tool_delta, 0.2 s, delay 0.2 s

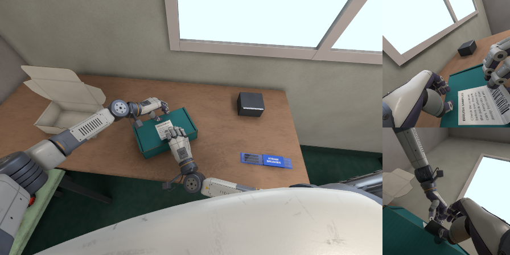R -94 607 351, -39 41 83, -18 -91 37, 24, tips 15 27 125, 21 66 126, 4 66 125, -13 66 122, -28 69 109. L -133 622 468, 33 93 14, -66 34 -67, 22, tips 15 -29 124, 21 -65 125, 4 -66 125, -12 -66 121, -27 -68 109. Base. Head -14 57. Camera 719, 0 84 54, 100 0 0

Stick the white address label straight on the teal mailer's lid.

R500495501500500500481t500509500i500488500m500491500r500490500l500491500 L500501502500500500505t499505501i500500500m500500500r500500500l500500500 B500500500
